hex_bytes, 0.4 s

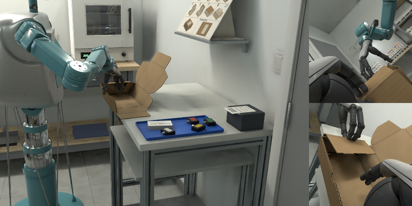R -204 442 1587, -7 100 0, 57 4 82, 96, tips 15 -10 124, 21 103 125, 4 104 125. L -211 444 1772, 25 68 -69, -22 73 65, 15, tips 15 -31 124, 21 -60 124, 4 -63 125. Base. Camera 1442, 0 30 95, 100 -1 0

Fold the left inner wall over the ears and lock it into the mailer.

7E07F17777B08227FB00080080080080080080080080080080E83582E7C98067DBFC38008008008017DC80F800800800800800800
